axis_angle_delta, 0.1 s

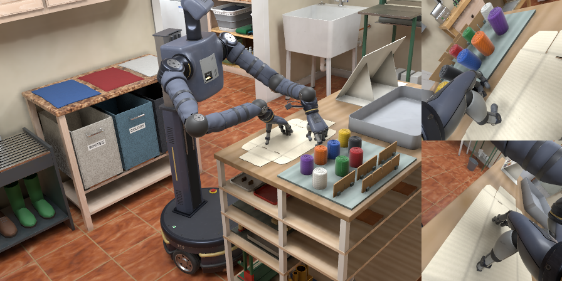R 457 -1 15, 3 4 -100, 29 96 5, 96, tips 15 -14 122, 21 105 124, 4 106 126, -13 106 122, -28 105 102. L 631 14 7, -6 4 -100, -78 63 7, 26, tips 17 -19 106, 16 -75 108, 6 -44 75, -10 -40 67, -22 -39 60. Base. Camera 1312 -1674 973, -53 72 -45, 83 55 -9

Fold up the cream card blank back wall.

right position: 0.1 -0.8 -2.6; rotation: -0.75 0.67 -0.01 2.5; gripper: 8.9; thumb: -0.1 0.1 0.0; index: 0.0 0.0 0.0; middle: 0.0 -0.7 0.3; ring: 0.0 0.0 0.0; little: 0.0 0.0 0.0
left position: 0.0 0.0 -1.4; rotation: 0.06 0.94 -0.34 0.1; gripper: 2.6; thumb: 0.0 0.0 0.0; index: 0.0 0.0 0.0; middle: 0.0 0.0 0.0; ring: 0.0 0.0 0.0; little: 0.0 0.0 0.0
base: 0.0 0.0 0.0
